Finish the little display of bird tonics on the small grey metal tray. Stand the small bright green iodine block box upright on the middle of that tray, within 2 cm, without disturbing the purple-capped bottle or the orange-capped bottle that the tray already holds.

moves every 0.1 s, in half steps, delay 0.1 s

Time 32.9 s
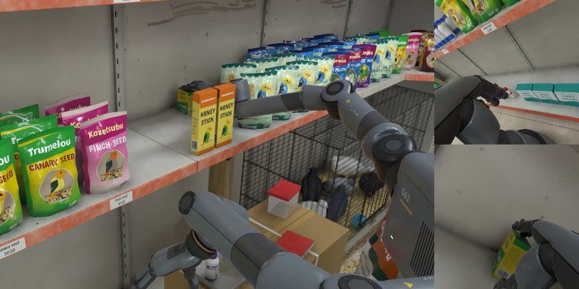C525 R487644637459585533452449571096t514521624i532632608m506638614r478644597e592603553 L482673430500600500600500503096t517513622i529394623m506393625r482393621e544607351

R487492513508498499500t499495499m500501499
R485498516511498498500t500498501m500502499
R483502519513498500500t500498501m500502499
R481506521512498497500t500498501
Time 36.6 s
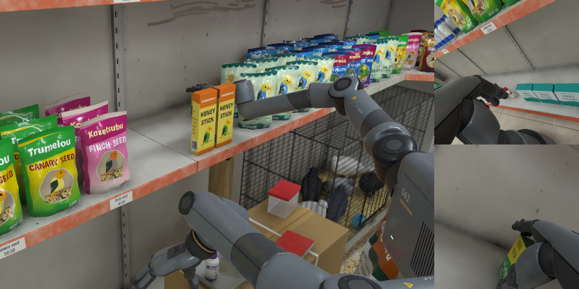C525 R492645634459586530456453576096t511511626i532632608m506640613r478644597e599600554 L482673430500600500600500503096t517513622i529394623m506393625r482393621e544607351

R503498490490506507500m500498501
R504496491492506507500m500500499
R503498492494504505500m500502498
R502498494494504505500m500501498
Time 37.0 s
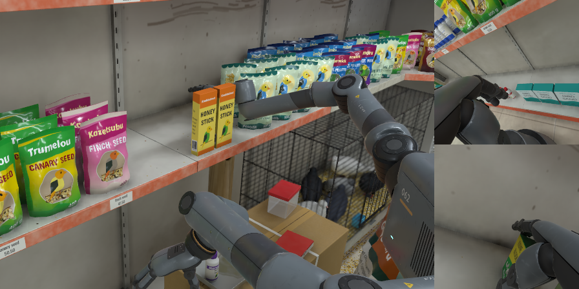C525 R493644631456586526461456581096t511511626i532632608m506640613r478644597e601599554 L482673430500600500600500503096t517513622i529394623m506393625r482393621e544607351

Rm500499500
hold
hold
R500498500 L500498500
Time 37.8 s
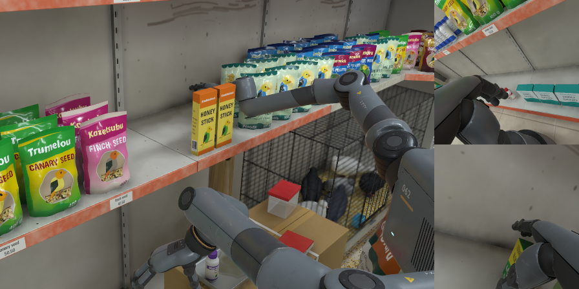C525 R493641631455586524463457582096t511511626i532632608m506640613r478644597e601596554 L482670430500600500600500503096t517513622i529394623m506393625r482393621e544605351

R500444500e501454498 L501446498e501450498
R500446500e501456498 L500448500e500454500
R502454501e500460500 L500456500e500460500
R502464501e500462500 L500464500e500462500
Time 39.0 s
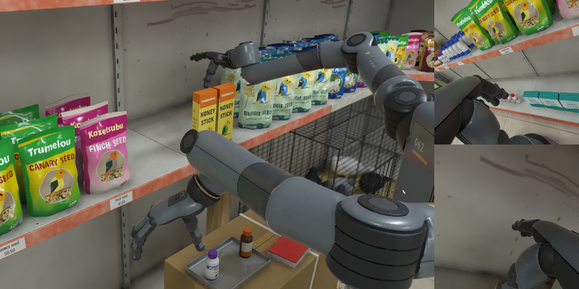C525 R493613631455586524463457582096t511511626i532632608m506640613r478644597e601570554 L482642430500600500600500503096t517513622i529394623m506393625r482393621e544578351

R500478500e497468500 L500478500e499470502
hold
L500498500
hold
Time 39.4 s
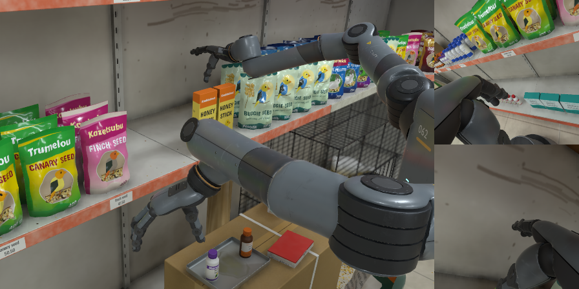C525 R493609631455586524463457582096t511511626i532632608m506640613r478644597e601563554 L482638430500600500600500503096t517513622i529394623m506393625r482393621e544572351

hold
hold
Rt500499500
Rt501497500i500496503m500497501r500498503
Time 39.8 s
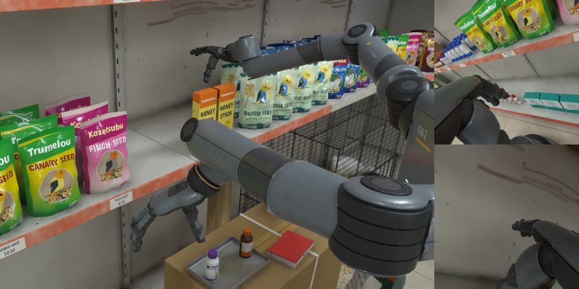C525 R493609631455586524463457582096t511511626i532632608m506640613r478644597e601564554 L482638430500600500600500503096t517513622i529394623m506393625r482393621e544572351

Rt502489499i499489508m500489506r503473519
Rt504483498i498480513m500482509r507423517
Rt505484498m500475509r508403479
Rt503486497m500479506r505429451
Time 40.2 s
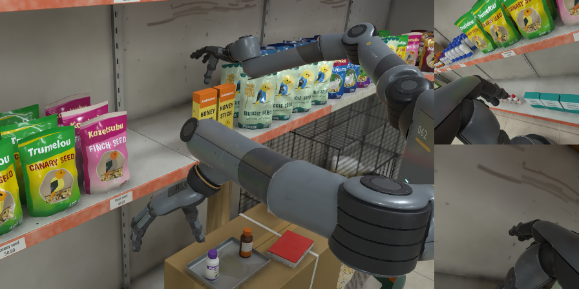C525 R493609631455586524463457582096t515497624i530615620m506621622r485568613e601564554 L482638430500600500600500503096t517513622i529394623m506393625r482393621e544572351

Rt502491498i499491504m500486503r502472458
Rt500494498m500494501
Rt500497499r500499494
Rr500500495
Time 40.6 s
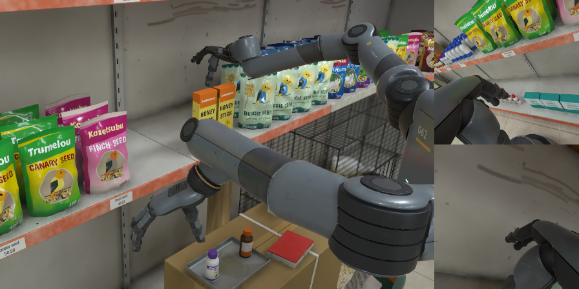C525 R493609631455586524463457582096t517488622i529606623m506607625r487540570e601564554 L482638430500600500600500503096t517513622i529394623m506393625r482393621e544572351

hold
hold
hold
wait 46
R502498501498500496500
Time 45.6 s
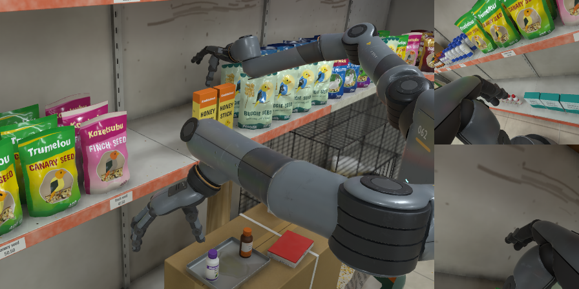C525 R493609631455586524463457582096t517487622i529606623m506607625r487540567e601564554 L482638430500600500600500503096t517513622i529394623m506393625r482393621e544572351

R503498502496500492500
R500498503496498489500
R500500503495498486500
R502500504495498486500
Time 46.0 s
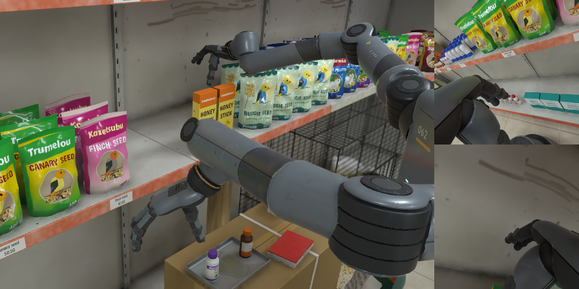C525 R493609631461590521459463583096t517487622i529606623m506607625r487540567e599564553 L482638430500600500600500503096t517513622i529394623m506393625r482393621e544572351

R504502505497498485500
R502504507495496484500
R501508508495496481500
R503512512496496479500
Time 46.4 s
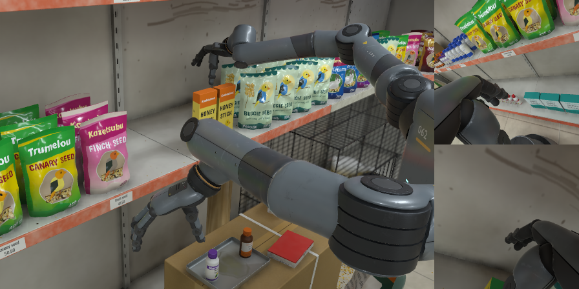C525 R494610633472595516453472584096t517487622i529606623m506607625r487540567e594564553 L482638430500600500600500503096t517513622i529394623m506393625r482393621e544572351

R503520515497496478500
R504538521500496477500
R505554526501496478500
R503558525502498484500
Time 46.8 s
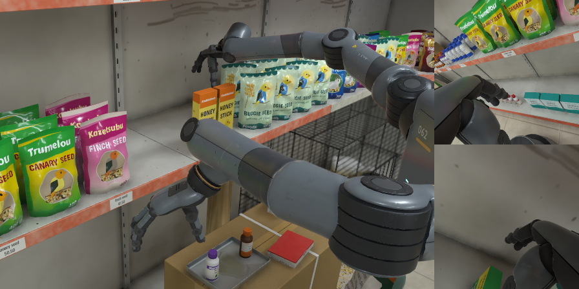C525 R495617636486598514447480583096t517487622i529606623m506607625r487540567e586567551 L482638430500600500600500503096t517513622i529394623m506393625r482393621e544572351

R503552520503498490500
R502540514502498494500
R502526507
R500512503
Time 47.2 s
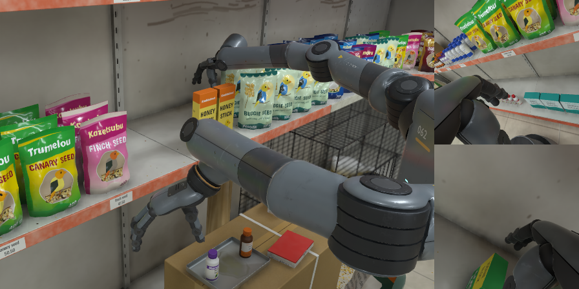C525 R496628640492599515445483582096t517487622i529606623m506607625r487540567e576576548 L482638430500600500600500503096t517513622i529394623m506393625r482393621e544572351

hold
hold
hold
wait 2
R501496498
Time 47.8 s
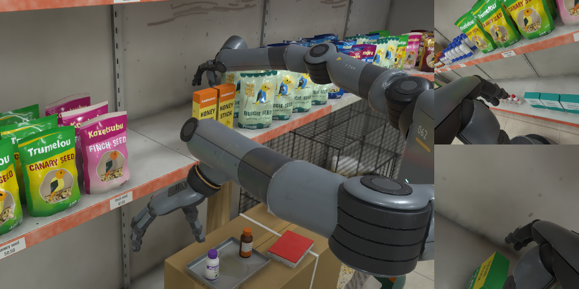C525 R496628640492599515445483582096t517487622i529606623m506607625r487540567e575577547 L482638430500600500600500503096t517513622i529394623m506393625r482393621e544572351

hold
R500498500
hold
hold
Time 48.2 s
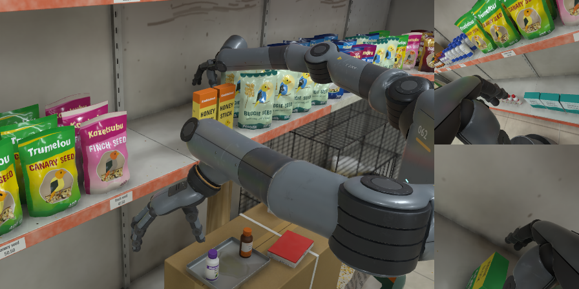C525 R496628640492599515445483582096t517487622i529606623m506607625r487540567e575576548 L482638430500600500600500503096t517513622i529394623m506393625r482393621e544572351

hold
hold
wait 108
R500510503500498500500
R501520506499496502500
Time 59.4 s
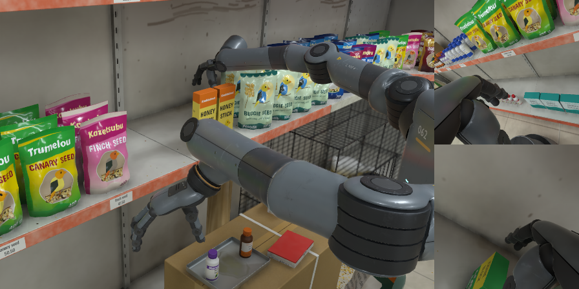C525 R496628640492599515445483582096t517487622i529606623m506607625r487540567e575576548 L482638430500600500600500503096t517513622i529394623m506393625r482393621e544572351

R500526503497496500500
R502528501
R504524495497498498500
R506516492495498496500
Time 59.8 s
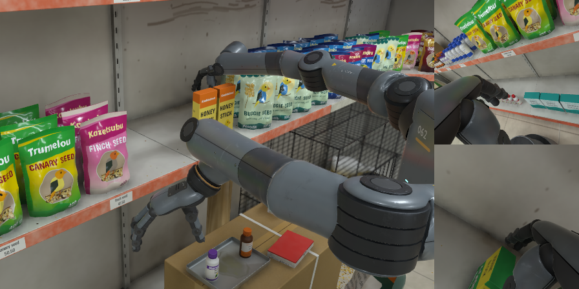C525 R496634641492599513443485580096t517487622i529606623m506607625r487540567e571581546 L482638430500600500600500503096t517513622i529394623m506393625r482393621e544572351

R507508490494500498500
R507506490495500496500
R507506490495500496500
R504506491495500496500
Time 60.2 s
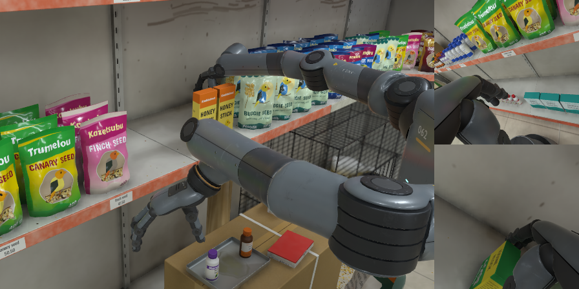C525 R498636639494599509442489581096t517487622i529606623m506607625r487540567e573581546 L482638430500600500600500503096t517513622i529394623m506393625r482393621e544572351

R506506492494500495500
R504508491494500495500
R504510491495500496500
R506510492495500496500i500496502
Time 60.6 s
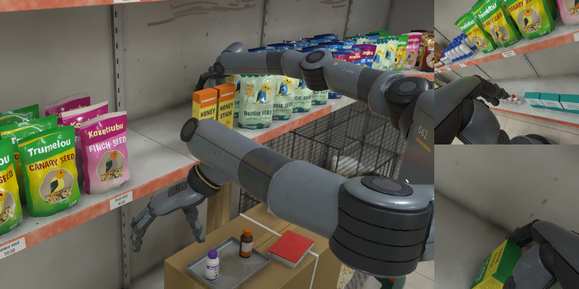C525 R499636637496600506442493581096t517487622i529610622m506607625r487540567e573581547 L482638430500600500600500503096t517513622i529394623m506393625r482393621e544572351

R505510494
Ri499493503
hold
Ri500499501
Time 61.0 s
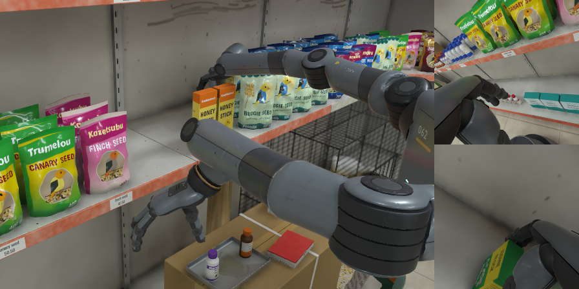C525 R499638637498600504442495581096t517487622i529604624m506607625r487540567e574580547 L482638430500600500600500503096t517513622i529394623m506393625r482393621e544572351

R501498498
Ri500502499
R500500500500498500500t500505502i499493501m500495500
R498500503500496500500i499492501
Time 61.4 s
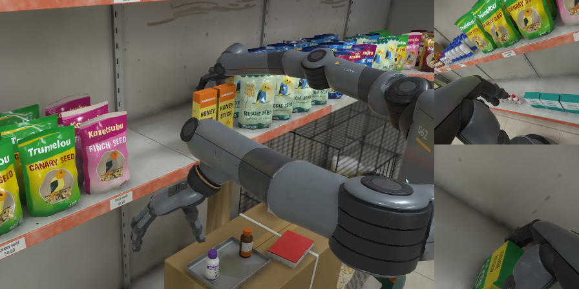C525 R499638636498600504442495581096t517487622i529604624m506607625r487540567e574580547 L482638430500600500600500503096t517513622i529394623m506393625r482393621e544572351

R499498504500496500500i499493501m500495500
R499498504502496501500t500505501i500495500m500495500e478514486
Rt500507501i500496500m500495500e483510489
R500500500t500506500i500496500m500495500
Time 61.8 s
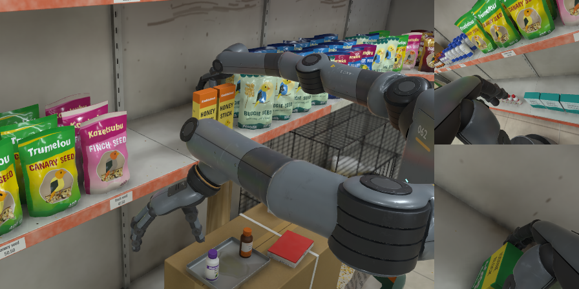C525 R499638637497600505439494579085t517495624i528594625m506599625r487540567e569584544 L482638430500600500600500503096t517513622i529394623m506393625r482393621e544571351

Rt500504500i500496500m500495500
Rt500503500i500496500m500495500
Rt500504500i500496500m500495500
Ri500496500m500495500
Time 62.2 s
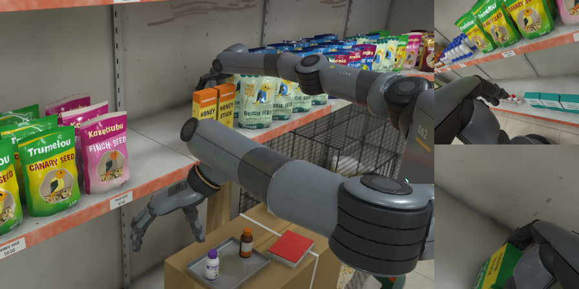C525 R499638637497600505439494579074t517500624i527589625m506593625r487540567e569584544 L482638430500600500600500503096t517513622i529394623m506393625r482393621e544572351

Rt500504500i500496500m500495500
Rt500503500i500496500m500495500
Rt500501500i500501500m500495500
Rt500499500i500501500m500499500
Rt500506500i500498500m500498500
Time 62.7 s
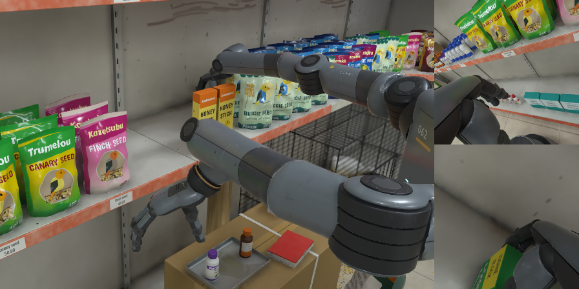C525 R499638637497600505439494579068t517502624i527587625m506588625r487540567e569584544 L482638430500600500600500503096t517513622i529394623m506393625r482393621e544572351

Rt500513500i500494500m500496499r500500497
Rt500517500i499492500m500493499
R501502498m500492499r500500497
Rt501516500i499491500m500491499r500500497
Rr500500497
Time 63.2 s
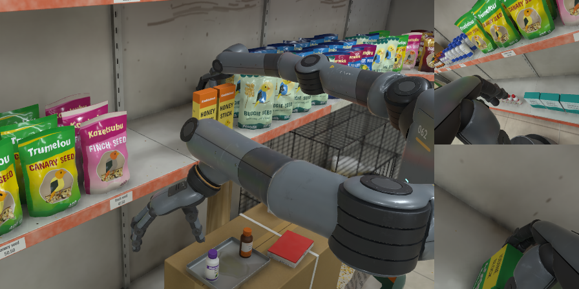C525 R499638637497600505439494579065t517505624i527586625m506587624r487540563e569584544 L482638430500600500600500503096t517513622i529394623m506393625r482393621e544572351

Rr500500497
Rr500500497
R500498500
R497490498r500501498e511488508
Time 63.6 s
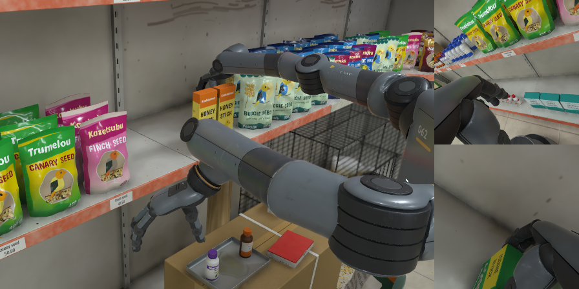C525 R499638637497600505439495579064t517505624i527585625m506587624r487540559e569583544 L482638430500600500600500503096t517513622i529394623m506393625r482393621e544572351

R498486493501498498500
R497482490
R498480489500498497500r500501499
R497478488500496497500
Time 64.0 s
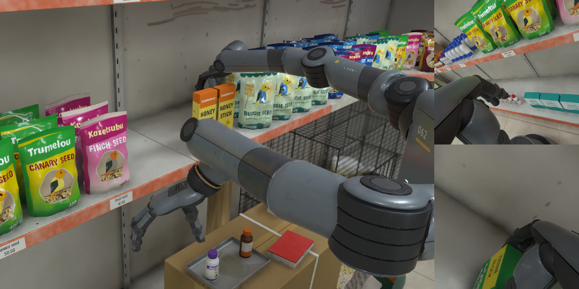C525 R498635636498600505438495579064t517505624i527585625m506587625r487541558e573579547 L482638430500600500600500503096t517513622i529394623m506393625r482393621e544572351

R495478486
R497482488500496500500t502516499r500501499
R500484490498496499500
R500490493
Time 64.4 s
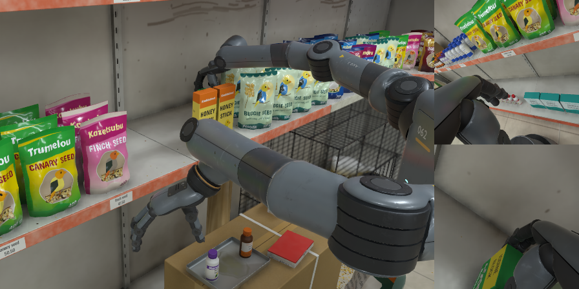C525 R498631633499600505436496577064t517505624i527585625m506587625r487542557e577575548 L482638430500600500600500503096t517513622i529394623m506393625r482393621e544572351

hold
hold
hold
R507494490501498498500
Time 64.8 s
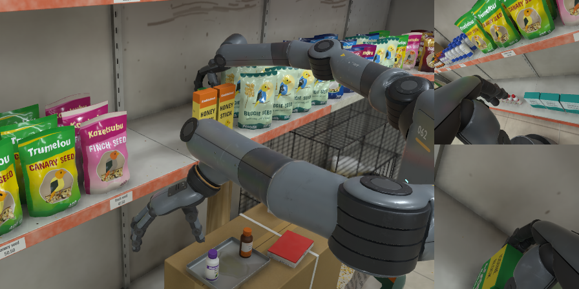C525 R498630633500600504436496577064t517505624i527585625m506587625r486543557e577574548 L482638430500600500600500503096t517513622i529394623m506393625r482393621e544572351

R514488478501496498500
R522480464501494498500
R528476453501492496500
R537474445501492496500
